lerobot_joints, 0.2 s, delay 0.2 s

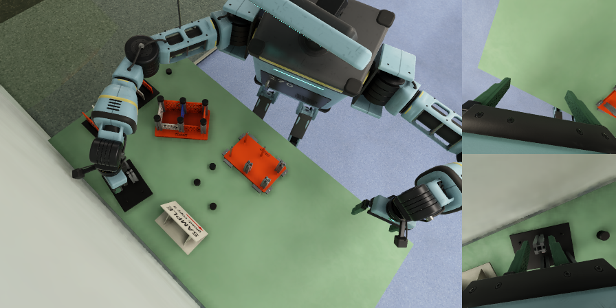R joints 122 41 -103 60 -91 76 -133, 673 -401 70, 18 -10 -98, -46 -89 1, 37. L joints 130 73 -91 113 97 -98 41, 439 385 152, 0 0 -100, 0 -100 0, 110. Torso joints 397. Base. Camera 815 1 1028, -39 -10 -91, -42 90 8
{"right_j1.pos": 122.3, "right_j2.pos": 40.8, "right_j3.pos": -102.6, "right_j4.pos": 59.7, "right_j5.pos": -90.9, "right_j6.pos": 75.8, "right_j7.pos": -132.8, "right_grip.pos": 34, "left_j1.pos": 129.5, "left_j2.pos": 72.9, "left_j3.pos": -91.3, "left_j4.pos": 113.3, "left_j5.pos": 97.3, "left_j6.pos": -97.9, "left_j7.pos": 40.9, "left_grip.pos": 100, "t1.pos": 396.9, "forward.pos": 0.0, "left.pos": 0.0, "turn_left.pos": 0.0}

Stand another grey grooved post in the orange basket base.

{"right_j1.pos": 121.4, "right_j2.pos": 40.9, "right_j3.pos": -102.7, "right_j4.pos": 60.1, "right_j5.pos": -91.3, "right_j6.pos": 75.0, "right_j7.pos": -132.4, "right_grip.pos": 34, "left_j1.pos": 129.5, "left_j2.pos": 72.9, "left_j3.pos": -91.3, "left_j4.pos": 113.3, "left_j5.pos": 97.3, "left_j6.pos": -97.9, "left_j7.pos": 40.9, "left_grip.pos": 100, "t1.pos": 397.0, "forward.pos": 0.0, "left.pos": 0.0, "turn_left.pos": 0.0}
